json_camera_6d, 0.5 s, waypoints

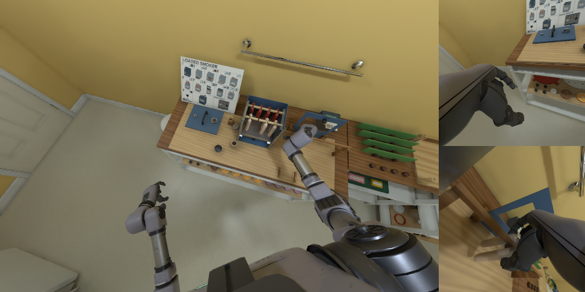R 506 -56 869, 47 39 79, 40 -89 21, 33, tips 14 13 124, 23 78 125, 5 44 67, -11 40 60, -27 38 54. L -291 241 774, 25 25 94, 45 83 -34, 36, tips 15 -11 124, 24 -81 126, 5 -43 74, -11 -40 66, -27 -38 59. Base. Camera 935, 0 -36 -93
{"right": {"position": [0.506, -0.056, 0.869], "rotation": [-0.789, -0.219, 0.574, 0.400, -0.893, 0.208], "gripper": 0.033, "thumb": [0.014, 0.013, 0.124], "index": [0.023, 0.078, 0.125], "middle": [0.005, 0.044, 0.067], "ring": [-0.011, 0.040, 0.060], "little": [-0.027, 0.038, 0.054]}, "left": {"position": [-0.291, 0.241, 0.774], "rotation": [0.858, -0.505, -0.094, 0.450, 0.827, -0.336], "gripper": 0.036, "thumb": [0.015, -0.011, 0.124], "index": [0.024, -0.081, 0.126], "middle": [0.005, -0.043, 0.074], "ring": [-0.011, -0.040, 0.066], "little": [-0.027, -0.038, 0.059]}, "base": [0.000, 0.000, 0.000]}

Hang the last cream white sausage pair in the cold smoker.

{"right": {"position": [0.506, -0.087, 0.792], "rotation": [-0.788, -0.219, 0.575, 0.400, -0.893, 0.209], "gripper": 0.018, "thumb": [0.017, 0.026, 0.123], "index": [0.022, 0.065, 0.123], "middle": [0.005, 0.045, 0.063], "ring": [-0.011, 0.041, 0.057], "little": [-0.027, 0.039, 0.052]}, "left": {"position": [-0.291, 0.241, 0.774], "rotation": [0.858, -0.505, -0.094, 0.450, 0.827, -0.336], "gripper": 0.036, "thumb": [0.015, -0.010, 0.124], "index": [0.023, -0.081, 0.126], "middle": [0.005, -0.043, 0.074], "ring": [-0.011, -0.040, 0.065], "little": [-0.027, -0.038, 0.059]}, "base": [0.000, 0.000, 0.000]}
